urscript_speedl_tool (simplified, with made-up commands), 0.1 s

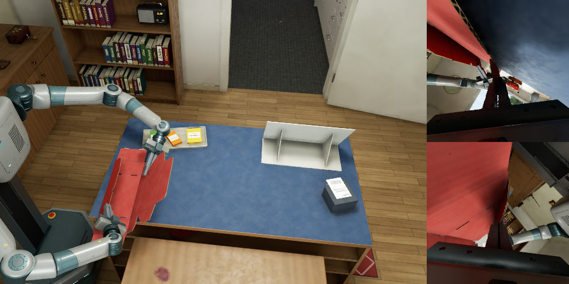R -481 1377 917, -35 31 88, -71 -70 -3, 2. L -322 1352 1095, -27 34 -90, 79 61 0, 4. Base. Camera 1429, 0 72 70, 100 -1 0

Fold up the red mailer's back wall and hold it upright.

right: speedl(in_tool([0.000, 0.000, 0.000, 0.00, 0.00, 0.00]), a=5)
right: rq_move(255)
left: speedl(in_tool([0.000, 0.000, 0.000, 0.00, 0.00, 0.00]), a=5)
left: rq_move(243)
set_base([0.000, 0.000, 0.00])
